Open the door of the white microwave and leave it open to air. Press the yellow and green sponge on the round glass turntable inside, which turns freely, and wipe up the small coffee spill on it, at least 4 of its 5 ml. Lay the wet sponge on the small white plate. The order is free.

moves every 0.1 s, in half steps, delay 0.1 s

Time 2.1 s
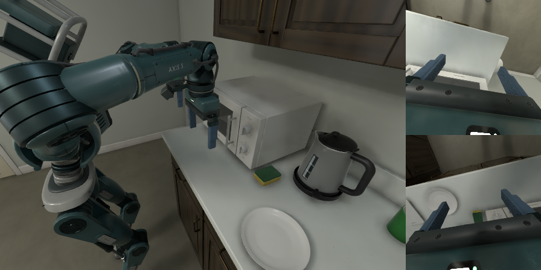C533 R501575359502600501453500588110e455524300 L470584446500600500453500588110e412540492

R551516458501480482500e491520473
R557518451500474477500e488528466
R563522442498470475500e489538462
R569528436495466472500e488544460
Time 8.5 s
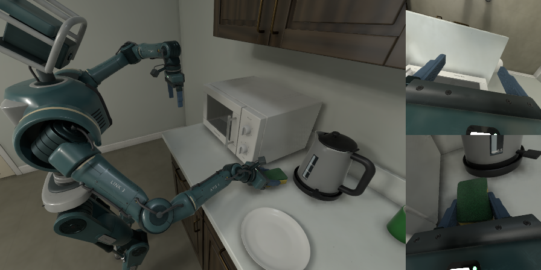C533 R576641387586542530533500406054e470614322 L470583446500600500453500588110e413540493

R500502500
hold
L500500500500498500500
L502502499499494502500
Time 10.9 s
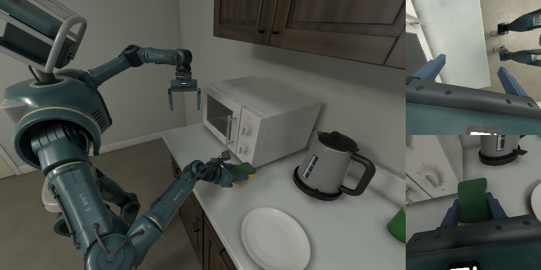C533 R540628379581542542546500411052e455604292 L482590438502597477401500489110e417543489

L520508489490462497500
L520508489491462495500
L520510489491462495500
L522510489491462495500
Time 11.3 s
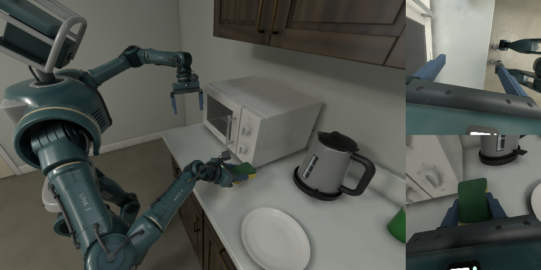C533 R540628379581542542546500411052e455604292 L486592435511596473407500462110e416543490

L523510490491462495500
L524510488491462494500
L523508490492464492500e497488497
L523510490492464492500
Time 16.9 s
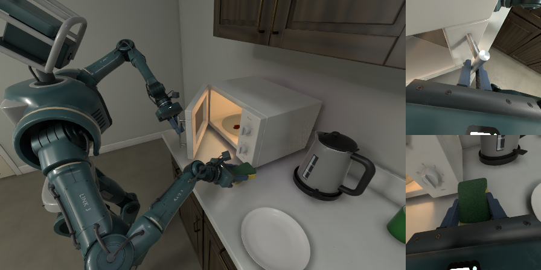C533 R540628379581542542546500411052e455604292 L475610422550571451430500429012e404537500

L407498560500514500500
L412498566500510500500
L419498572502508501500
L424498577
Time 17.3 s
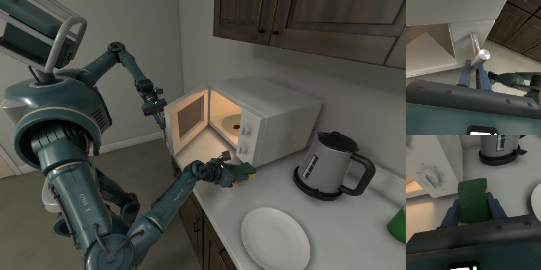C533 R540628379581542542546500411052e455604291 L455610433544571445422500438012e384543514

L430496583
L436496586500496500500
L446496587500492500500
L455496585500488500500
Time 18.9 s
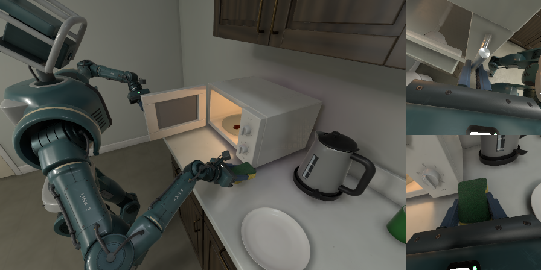C533 R540628379581542542546500411052e455604292 L429610466546572448425500433012e333566519

R494500509500498500500 L500500500500500500540
R485502519 L499500502500500500540
R471502540500496500500 L495498511500498500540
R460502558499492502500 L486496523500498500540
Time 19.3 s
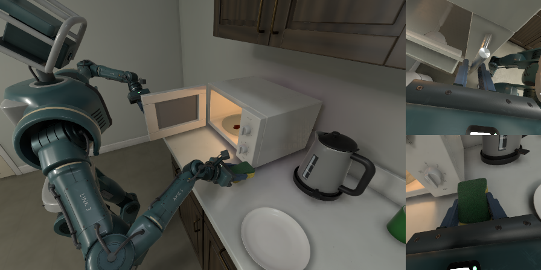C533 R539628380580542542547500412052e455605292 L429610466546572448425500433021e333566519

R449500575499490502500 L471498540500498500540
R444502586499488502500 L457500553500498500540
R446504595500486500500 L447500558500500500540
R453502597500486500500e512546565 L448500556500500500540
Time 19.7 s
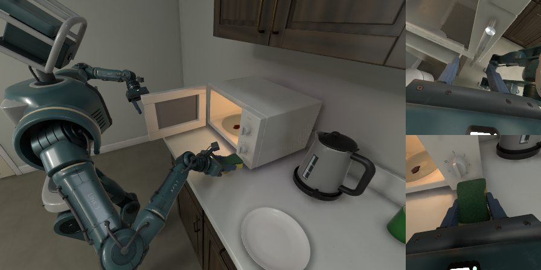C533 R529628395577543547552500415052e457612299 L423609473547571448426500432062e324571516

R463500600500486500500e515544574 L460500543500500500539
R475498603500486500500e520534580 L476500529
R487494604502488501500e524526587 L488500513
R495490604502492501500e523520593
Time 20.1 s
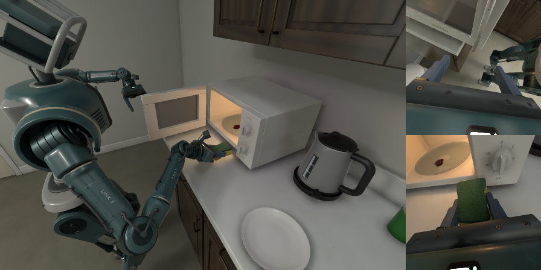C533 R520628416572543555561500421052e461620314 L415609482548571448426500432098e314577509

R499488605500494500500
R501488604500496500500
R502488594
R501488581
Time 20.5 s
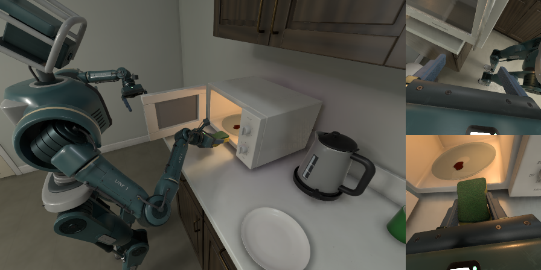C533 R520626435569543558564500423052e465623334 L414609483548571448426500432110e313577509

R502490556 L500500500
R499494535500498500500
R500496515
hold
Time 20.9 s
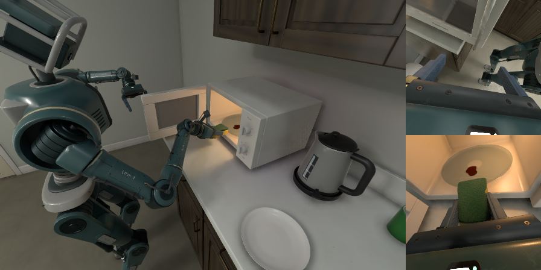C533 R520623451569543559565500424052e467622347 L414609483548571448426500432110e313577509

R500500500
hold
R501500502
R514500510503500497500
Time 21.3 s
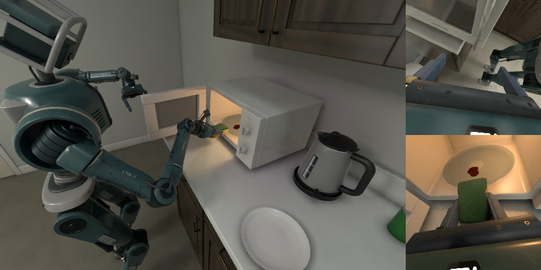C533 R520623451569543559565500424052e467622347 L414609483548571448426500432110e313577509

R529500522505500495500
R547500540506500493500e502494540
R561498551506500491500
R565500552506500493500
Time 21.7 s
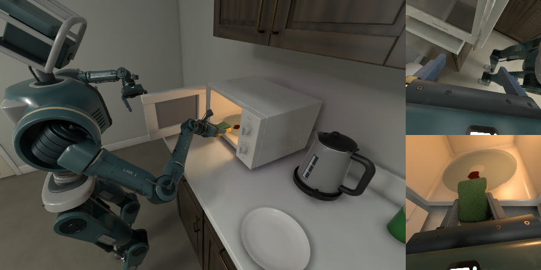C533 R526623456570539560565500424052e468621352 L414609483548571448426500432110e314577509

R562500548505500495500
R559500545
R557500542
R558500540
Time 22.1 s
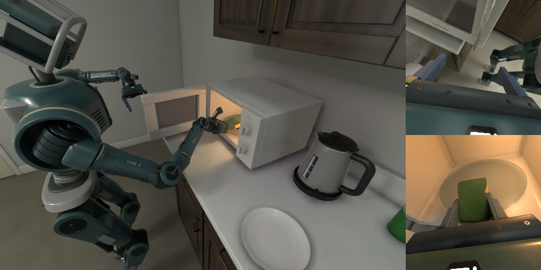C533 R538623466571534561565500424052e470616363 L414609483548571448426500432110e314577509

R552502537
R538512529497500503500
R523522516494502509500
R511524507491502510500
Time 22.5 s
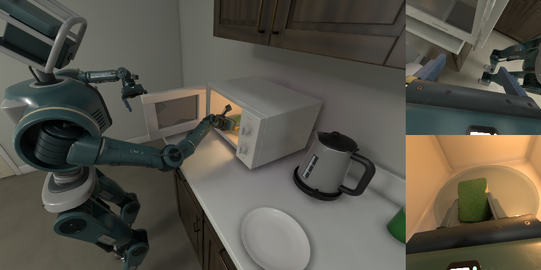C533 R549624474571535561565500424052e471607375 L414609483548571448426500432110e314577509

R504520501494500509500
R500512500
hold
hold
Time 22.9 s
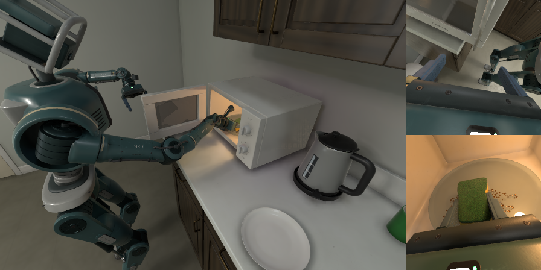C533 R550628475569542559565500424052e471603379 L414609483548571448426500432110e314577509

hold
hold
hold
hold
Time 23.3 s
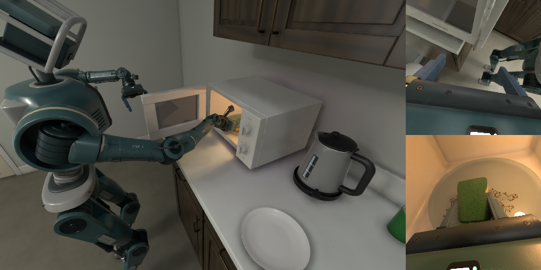C533 R550628475569542559565500424052e471603379 L414609483548571448426500432110e314577509

R501504490498502499500
R503504480498506499500
R506504462499512502500
R508504446499516502500
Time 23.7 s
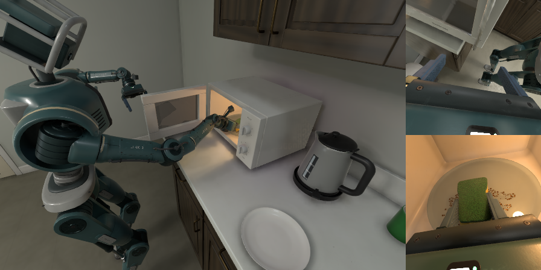C533 R550628473570542558564500423052e471604377 L414609483548571448426500432110e314577509

R511502435500518500500
R513502437500518500500
R518504455498514499500
R524504480498510499500
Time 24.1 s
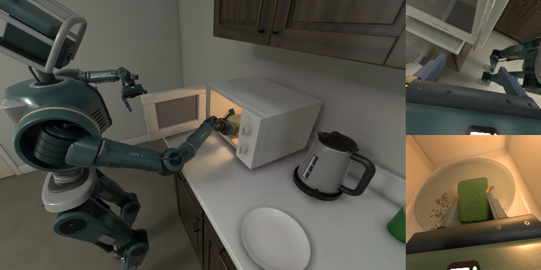C533 R552628463575542551556500417052e472609369 L414609483548571448426500432110e314577509

R531504506500504500500
R532502529499498502500
R517502544499494502500
R497502549500490500500
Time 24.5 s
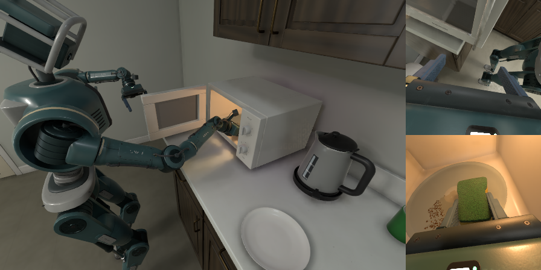C533 R558628462577542547552500415052e473605373 L414609483548571448426500432110e314577509

R479502548500488500500
R469502548500486500500
R468502549500486500500
R473502549500488500500
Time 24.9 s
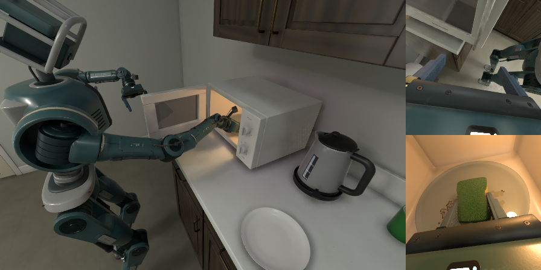C533 R555628472573542553559500419052e471601381 L414609483548571448426500432110e314577509

R469502539500488500500
R459502528502490501500
R452502516501492502500e493532481
R448498509499492502500
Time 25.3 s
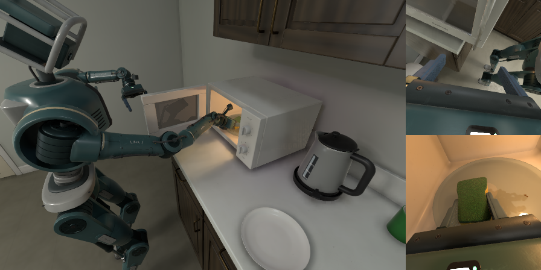C533 R549628479569542559565499424052e469601384 L414609483548571448426500432110e314577509

R450492495
R453488483500496500500
R447486465
R436484452
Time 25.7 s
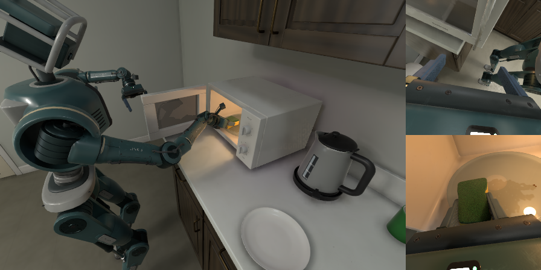C533 R538627479566543562568500427052e469608377 L414609483547571448426500432110e314577509

R427486441
R421488438
R420490435e483544431
R422492436499500498500e480540437
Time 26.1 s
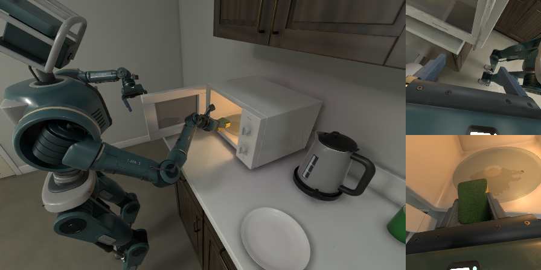C533 R523624468566542562568501427052e468618362 L414609483547571448426500432110e313577509

R437494448e482530450
R458496464500500500500
R480498482
hold
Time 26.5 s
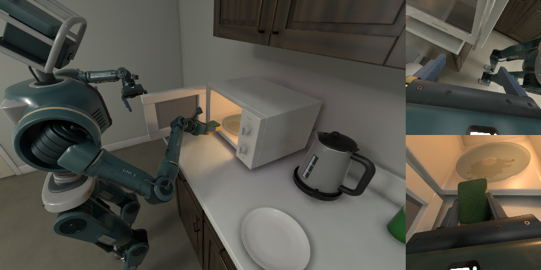C533 R510623457566542562568500427052e465624351 L414609483547571448426500432110e314577509

hold
hold
R501502488
R503502474500502500500
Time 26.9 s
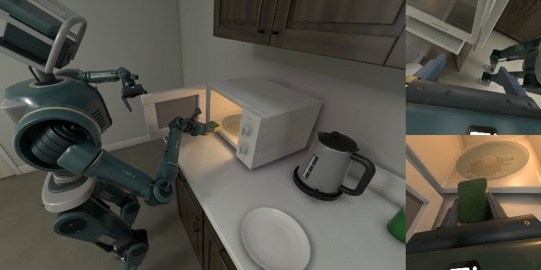C533 R509623456566542562568500427052e465624351 L414609483547571448426500432110e314577509

R506504448498504501500
R509506426498508501500
R513508404498510501500
R516508393499512502500e489498410
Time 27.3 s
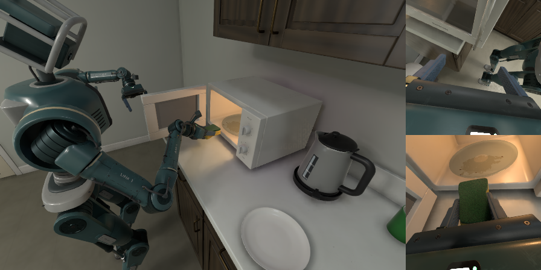C533 R510624449567543560567500426052e465625342 L414609483547571448426500432110e314577509

R524506386497514503500e485494409
R528506387497516503500
R532504388498518501500
R534504389499520502500
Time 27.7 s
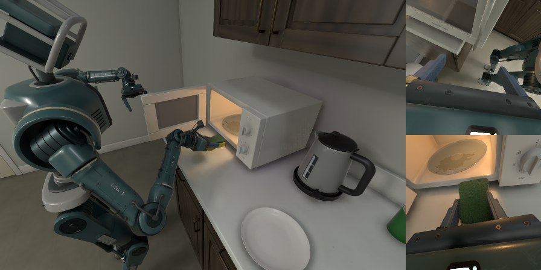C533 R515625424572545552559500419052e462623324 L414609483548571448426500432110e313577509

R540502390499522502500
R543500392498526501500
R547498393498528501500e483474446
R552498392498530501500e484476452
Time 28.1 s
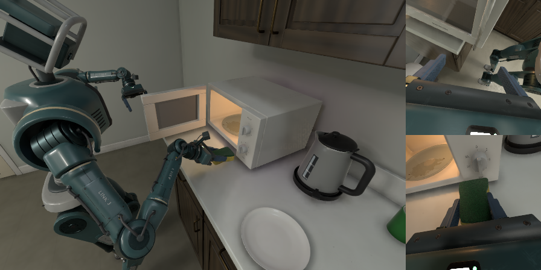C533 R523626401579547540545500411052e459617307 L414609483548571448426500432110e313577509

R554500392499530502500
R555500395499532502500
R557500395499534502500
R557500395499536502500
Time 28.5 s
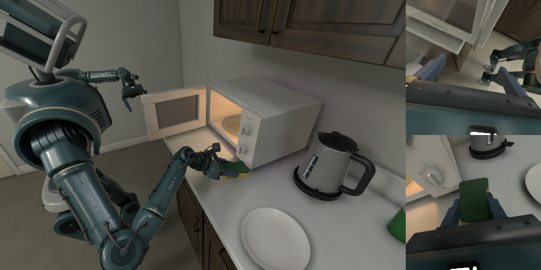C533 R534626378585548522525500403052e456611298 L414609483547571448426500432110e313577509

R555502393499536502500e494488484
R555504393498536499500
R553506394498536499500
R549508393499534502500
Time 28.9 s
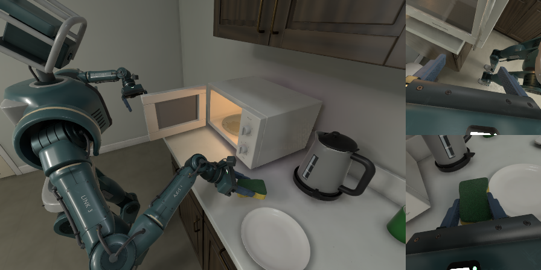C533 R546627356587549500500500400052e455608294 L414609483548571448426500432110e313577509

R547510393501534502500
R542512395501532502500
R534516410499528502500
R525518428499522502500
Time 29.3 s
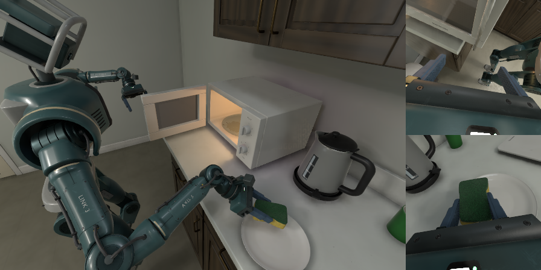C533 R555629334584551480476500403052e455606293 L414609483548571448426500432110e313577509

R516516455500514500500
R508510477500506500500
R502506492
hold
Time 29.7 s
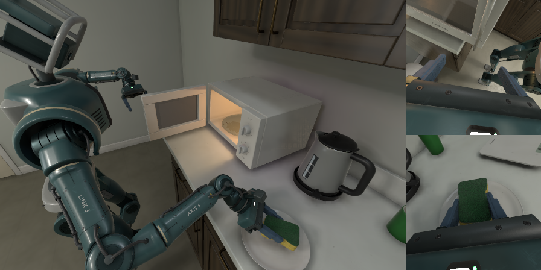C533 R559632324581551471465500406052e456606293 L414609483548571448426500432110e313577509

hold
hold
R495506503
R491514504
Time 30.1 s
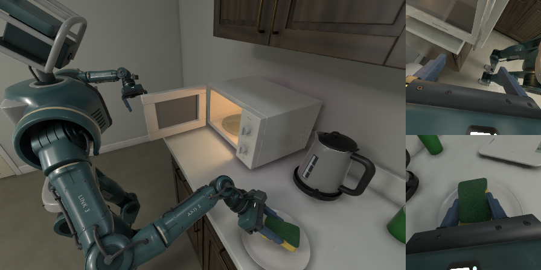C533 R559633323580552470465500406052e456605293 L414609483548571448426500432110e313577509

R490524506
R493530504
R495526503
R498518499
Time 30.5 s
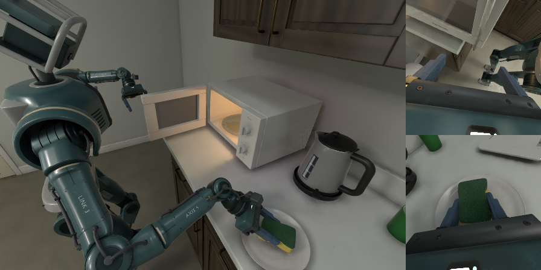C533 R558637324580551470465500406052e455607293 L414609483547571448426500432110e314577509

R498508499
hold
hold
hold
